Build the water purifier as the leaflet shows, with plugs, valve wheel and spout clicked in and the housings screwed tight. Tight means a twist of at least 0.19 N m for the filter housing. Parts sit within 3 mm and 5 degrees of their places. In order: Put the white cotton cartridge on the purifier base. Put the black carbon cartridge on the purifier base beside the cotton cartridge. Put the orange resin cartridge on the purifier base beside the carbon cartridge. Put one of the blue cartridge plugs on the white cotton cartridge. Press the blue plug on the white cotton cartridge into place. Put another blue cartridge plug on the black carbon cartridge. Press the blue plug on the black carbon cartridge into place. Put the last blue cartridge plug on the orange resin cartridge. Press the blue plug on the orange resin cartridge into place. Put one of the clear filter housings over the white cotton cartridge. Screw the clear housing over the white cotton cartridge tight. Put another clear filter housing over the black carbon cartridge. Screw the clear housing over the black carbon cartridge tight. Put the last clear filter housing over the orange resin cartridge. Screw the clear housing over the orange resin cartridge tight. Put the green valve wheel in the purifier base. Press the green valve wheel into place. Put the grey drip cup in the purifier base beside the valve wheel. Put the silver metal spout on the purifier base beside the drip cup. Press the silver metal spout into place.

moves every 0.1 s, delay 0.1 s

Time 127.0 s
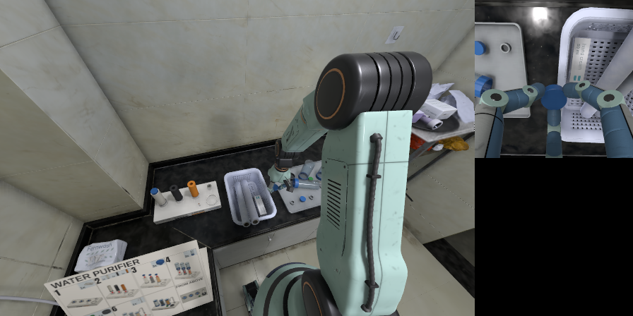C548 R545664353501600500403501525025t500480646i518511646m482511645e543528307 E484548

R438495501
R437496501t500521489i474484483m525483483
R439496500
R439496501
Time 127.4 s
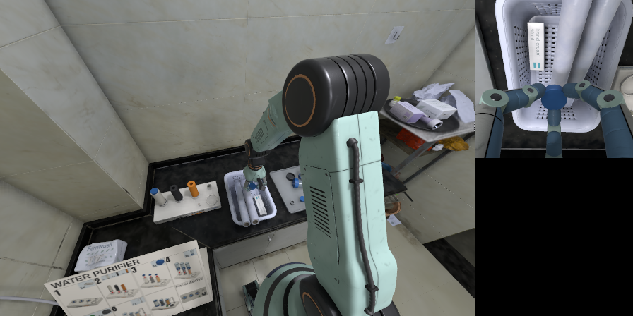C548 R518662354501600500403501526025t500480646i518511646m482511645e530529305 E484548

R438496501
R438495500500500500500
R439495500
R439496501
